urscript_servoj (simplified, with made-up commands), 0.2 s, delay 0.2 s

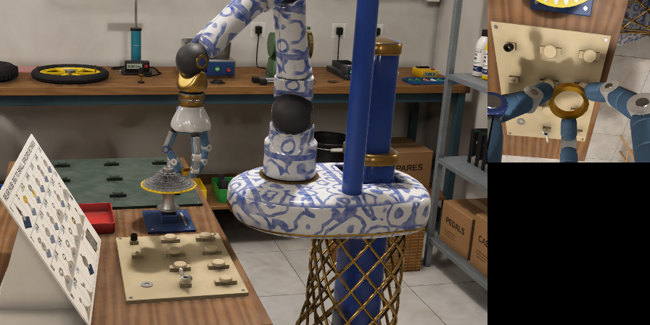R joints -62 6 -32 122 5 52 -129, 358 187 184, 1 2 -100, -92 40 0, 37, tips 0 -26 146, 23 13 146, -23 13 147. Torso joints 517. Base. Camera 624 1814 689, -23 -93 -28, -97 22 4
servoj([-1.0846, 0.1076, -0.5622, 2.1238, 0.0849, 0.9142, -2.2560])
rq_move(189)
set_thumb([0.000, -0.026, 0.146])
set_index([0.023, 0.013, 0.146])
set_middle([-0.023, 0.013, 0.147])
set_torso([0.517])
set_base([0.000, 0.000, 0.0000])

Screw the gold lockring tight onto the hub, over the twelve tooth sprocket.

servoj([-0.9261, 0.0100, -0.6563, 2.1614, 0.0052, 0.9675, -2.4995])
rq_move(215)
set_thumb([0.000, -0.021, 0.145])
set_index([0.017, 0.010, 0.145])
set_middle([-0.016, 0.009, 0.144])
